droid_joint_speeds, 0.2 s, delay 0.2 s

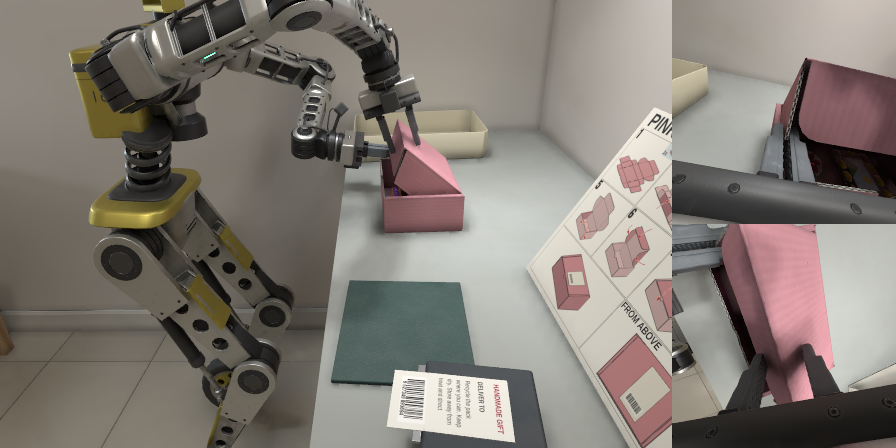R joints 112 12 -115 94 94 -66 -10, 483 -12 933, 29 -1 -96, 96 0 29, 41. L joints 64 37 -112 121 -29 -92 108, 470 113 873, 99 -1 -15, -1 -100 -2, 5. Torso joints 366. Base. Camera 424 -977 1230, -8 89 -44, 100 6 -6

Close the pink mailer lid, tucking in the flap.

[0.00, 0.00, 0.00, 0.00, 0.00, 0.00, 0.00, 0.64, -0.01, 0.00, 0.00, 0.01, -0.01, -0.01, -0.01, 0.87, 0.000, 0.000, 0.000, 0.00]
